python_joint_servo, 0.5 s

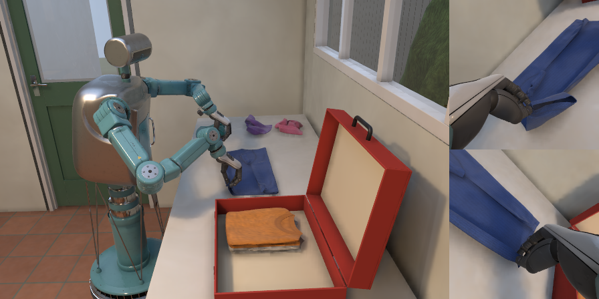R joints 51 42 -43 111 -142 89 -135, 523 -227 52, -16 0 -99, 99 0 -16, 0, tips 17 42 123, 21 56 125, 4 54 123. L joints 88 41 -84 122 50 -88 81, 486 131 112, -10 0 -100, -100 0 10, 0, tips 17 -43 122, 22 -57 125, 4 -54 123. Torso joints 238. Base. Camera 554 -1566 749, -3 92 -38, 100 1 -5
right.servo_j([0.882, 0.732, -0.743, 1.941, -2.471, 1.562, -2.356])
right.gripper.move(0.000)
right.move_thumb(0.017, 0.042, 0.123)
right.move_index(0.021, 0.056, 0.125)
right.move_middle(0.004, 0.054, 0.123)
left.servo_j([1.541, 0.711, -1.462, 2.135, 0.872, -1.540, 1.407])
left.gripper.move(0.000)
left.move_thumb(0.017, -0.043, 0.122)
left.move_index(0.022, -0.057, 0.125)
left.move_middle(0.004, -0.054, 0.123)
torso.move(0.238)
base.move(0.000, 0.000, 0.000)

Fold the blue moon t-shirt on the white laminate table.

right.servo_j([0.962, 0.677, -0.753, 1.814, -2.403, 1.611, -2.415])
right.gripper.move(0.001)
right.move_thumb(0.017, 0.053, 0.118)
right.move_index(0.020, 0.045, 0.121)
right.move_middle(0.004, 0.052, 0.122)
left.servo_j([1.585, 0.655, -1.444, 1.918, 0.973, -1.475, 1.263])
left.move_thumb(0.017, -0.053, 0.118)
left.move_index(0.021, -0.047, 0.121)
left.move_middle(0.004, -0.053, 0.122)
